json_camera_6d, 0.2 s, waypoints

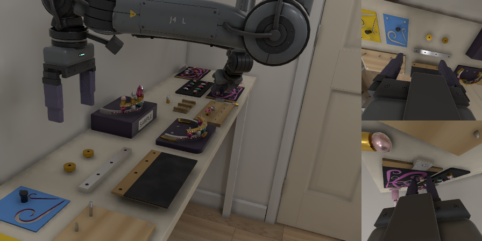R 144 -119 1354, -28 38 88, -95 6 -32, 25. L -215 -28 690, -8 92 38, 33 -34 88, 94. Base. Camera 1247, 8 -92 -38
{"right": {"position": [0.144, -0.119, 1.354], "rotation": [0.172, 0.925, -0.340, -0.945, 0.058, -0.321], "gripper": 0.025}, "left": {"position": [-0.215, -0.028, 0.690], "rotation": [-0.942, -0.192, 0.274, 0.326, -0.341, 0.882], "gripper": 0.094}, "base": [0.000, 0.000, 0.000]}

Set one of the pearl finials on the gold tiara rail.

{"right": {"position": [0.144, -0.117, 1.355], "rotation": [0.172, 0.925, -0.340, -0.945, 0.057, -0.321], "gripper": 0.025}, "left": {"position": [-0.215, -0.028, 0.690], "rotation": [-0.942, -0.193, 0.274, 0.326, -0.341, 0.882], "gripper": 0.094}, "base": [0.000, 0.000, 0.000]}
